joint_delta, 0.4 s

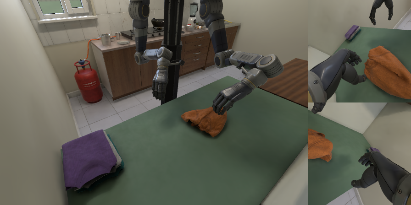R joints 33 -2 -72 107 -36 -68 46, 441 -40 907, 24 -1 -97, 97 -10 24, 68, tips 15 6 125, 21 89 126, 4 88 125, -12 88 122, -27 90 109. L joints 27 44 -16 59 55 -94 -78, 567 233 935, 4 -11 -99, -33 94 -11, 45, tips 15 -17 124, 21 -77 126, 4 -77 125, -13 -77 122, -28 -79 109. Torso joints 658. Base. Camera 1085 -16 1354, -79 -9 -61, -10 99 -2

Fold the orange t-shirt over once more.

R294752537408648310702497t500500500i500499500m500497500r500496500l500495501 L485544501433496521490499t500500500i500501500m500501500r500501500l500500500 B500500500
